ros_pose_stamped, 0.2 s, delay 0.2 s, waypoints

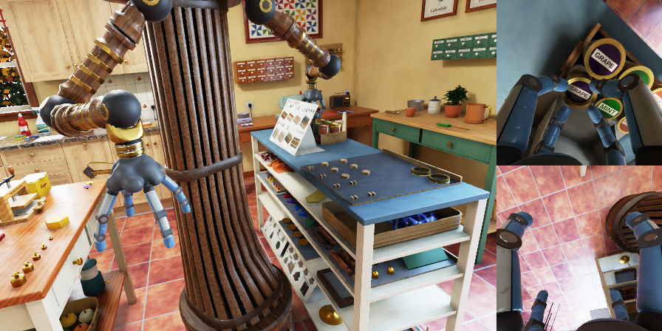R 376 -506 155, 0 0 -100, 0 100 0, 195, tips 0 -110 179, 109 0 179, 0 109 179, -109 0 179. L -118 875 142, 1 0 -100, 62 78 1, 56, tips 0 38 178, 39 0 179, 0 -38 179, -37 0 179. Base. Camera 1030 -733 505, -71 62 -33, 68 73 -9
right_pose: {position: {x: 0.3756, y: -0.5061, z: 0.1548}, orientation: {x: 0.000, y: -1.000, z: 0.000, w: 0.001}}
right_gripper: {position: 0.1954}
right_thumb: {thumb_x: 0.0000, thumb_y: -0.1096, thumb_z: 0.1789}
right_index: {index_x: 0.1094, index_y: 0.0000, index_z: 0.1790}
right_middle: {middle_x: 0.0000, middle_y: 0.1094, middle_z: 0.1790}
right_ring: {ring_x: -0.1094, ring_y: 0.0000, ring_z: 0.1790}
left_pose: {position: {x: -0.1183, y: 0.8754, z: 0.1415}, orientation: {x: 0.330, y: 0.944, z: 0.003, w: 0.003}}
left_gripper: {position: 0.0564}
left_thumb: {thumb_x: 0.0000, thumb_y: 0.0377, thumb_z: 0.1783}
left_index: {index_x: 0.0390, index_y: 0.0004, index_z: 0.1786}
left_middle: {middle_x: 0.0002, middle_y: -0.0382, middle_z: 0.1788}
left_ring: {ring_x: -0.0375, ring_y: -0.0005, ring_z: 0.1790}
base: {forward: 0.0000, left: 0.0000, turn_left: 0.000}

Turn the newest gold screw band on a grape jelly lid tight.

right_pose: {position: {x: 0.3754, y: -0.5060, z: 0.1552}, orientation: {x: 0.000, y: -1.000, z: -0.001, w: 0.001}}
left_pose: {position: {x: -0.1177, y: 0.8757, z: 0.1415}, orientation: {x: 0.123, y: 0.992, z: 0.001, w: 0.001}}
left_gripper: {position: 0.0574}
left_thumb: {thumb_x: 0.0000, thumb_y: 0.0375, thumb_z: 0.1788}
left_index: {index_x: 0.0375, index_y: -0.0001, index_z: 0.1785}
left_middle: {middle_x: 0.0002, middle_y: -0.0368, middle_z: 0.1787}
left_ring: {ring_x: -0.0365, ring_y: -0.0005, ring_z: 0.1789}
base: {forward: 0.0000, left: -0.0002, turn_left: -0.001}
